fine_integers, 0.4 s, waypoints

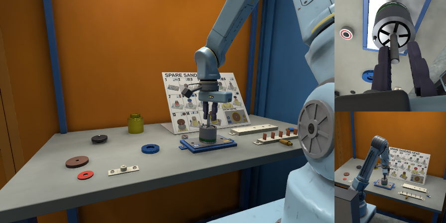R 475 -52 104, 0 0 -100, -91 -42 0, 20. Camera -29 265 229, 93 -31 -18, -32 -95 -1
47515,-5233,10391,-26460,16875,43,2013

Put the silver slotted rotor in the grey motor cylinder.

47577,-5317,12994,-26465,16879,51,2013
